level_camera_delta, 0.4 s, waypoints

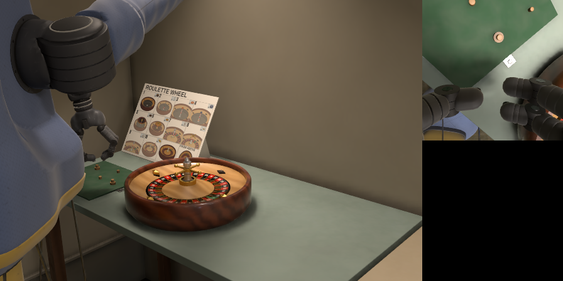R -387 599 1660, 19 98 0, 98 -19 7, 19, tips 0 -22 158, 15 20 160, -15 20 160. Base. Camera 716, -1 31 95, 100 3 0

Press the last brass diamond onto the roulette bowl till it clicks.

R410535557499451506501t500500500i500500500m500500500 B500500500
